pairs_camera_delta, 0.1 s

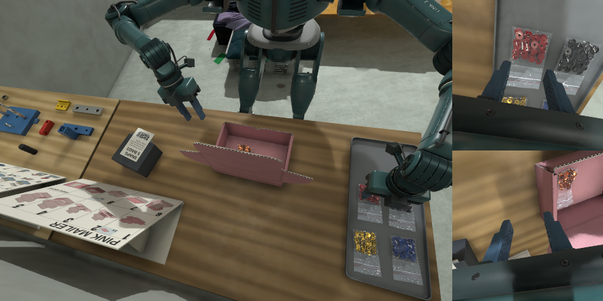R -99 -110 688, 38 63 68, 87 1 -49, 44. L 408 127 589, 17 43 89, 94 19 -27, 47. Base. Camera 702, -16 -41 -90

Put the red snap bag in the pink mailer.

R: position x=+0 y=+0 z=+0 rotation rx=-0.1 ry=+0.0 rz=+0.0 | L: position x=+5 y=+11 z=+28 rotation rx=+0.1 ry=+0.1 rz=+0.2 | base forward=+0 left=+0 turn_left=+0.0
